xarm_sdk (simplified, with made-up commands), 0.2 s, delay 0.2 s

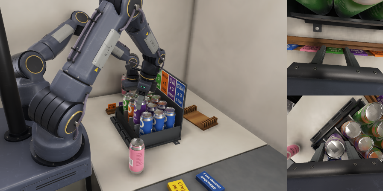R 440 -38 984, -15 15 -98, 73 69 0, 52. L 549 186 862, -2 -10 -99, -99 16 0, 50. Base. Camera -62 -770 1467, 52 73 -45, 83 -56 4
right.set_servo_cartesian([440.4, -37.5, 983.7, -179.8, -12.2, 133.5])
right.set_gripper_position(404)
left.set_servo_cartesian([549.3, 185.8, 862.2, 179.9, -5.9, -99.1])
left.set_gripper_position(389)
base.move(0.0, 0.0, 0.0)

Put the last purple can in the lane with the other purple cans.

right.set_servo_cartesian([442.4, -38.5, 946.9, -179.8, -12.1, 133.5])
right.set_gripper_position(359)
left.set_servo_cartesian([549.3, 185.1, 862.2, 180.0, -5.9, -99.2])
